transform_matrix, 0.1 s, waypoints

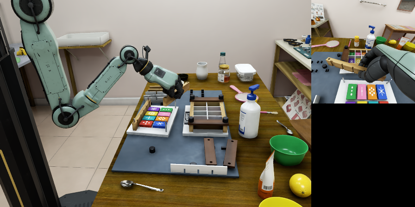R 546 34 137, 31 35 -89, 74 -67 0, 11, tips 19 41 148, 31 71 150, 8 71 150, -14 51 67. Base. Camera 306 -961 577, 14 89 -43, 98 -19 -7
matrix: 0.598 0.739 0.311 0.546 0.654 -0.674 0.345 0.034 0.464 -0.003 -0.886 0.137; gripper: 0.011; thumb: 0.019 0.041 0.148; index: 0.031 0.071 0.150; middle: 0.008 0.071 0.150; ring: -0.014 0.051 0.067
base: 0.000 0.000 0.000

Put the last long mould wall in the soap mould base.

matrix: 0.455 0.859 0.235 0.522 0.760 -0.512 0.400 -0.003 0.464 -0.004 -0.886 0.138; gripper: 0.000; thumb: 0.020 0.056 0.144; index: 0.030 0.063 0.147; middle: 0.007 0.065 0.146
